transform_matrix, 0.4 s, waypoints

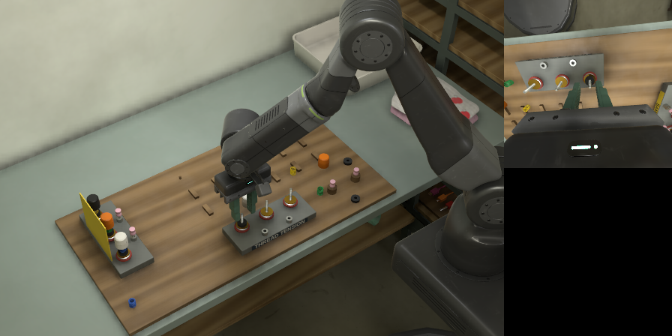R 409 340 870, 0 0 -100, -1 100 0, 29. Base. Camera -524 936 2091, 59 -39 -70, -55 -83 0
matrix: -1.000 -0.005 -0.001 0.409 -0.005 1.000 -0.003 0.340 0.001 -0.003 -1.000 0.870; gripper: 0.029
base: 0.000 0.000 0.000

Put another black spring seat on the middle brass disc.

matrix: -1.000 0.002 -0.005 0.394 0.002 1.000 -0.003 0.267 0.005 -0.003 -1.000 0.891; gripper: 0.033
base: 0.000 -0.001 0.000
